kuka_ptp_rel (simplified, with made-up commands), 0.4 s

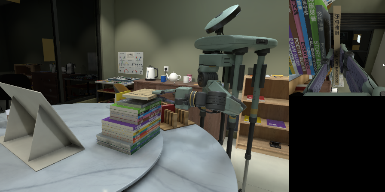R joints -73 70 56 63 39 81 -19, 795 272 216, 53 -85 -2, 1 -1 100, 12. Torso joints 599. Base. Camera 1203 956 379, -44 -88 -21, -90 45 1

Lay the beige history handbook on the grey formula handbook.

PTP_REL {A1 1.29, A2 -1.03, A3 0.23, A4 -2.74, A5 0.16, A6 1.01, A7 2.56}
GRIP(22.7)
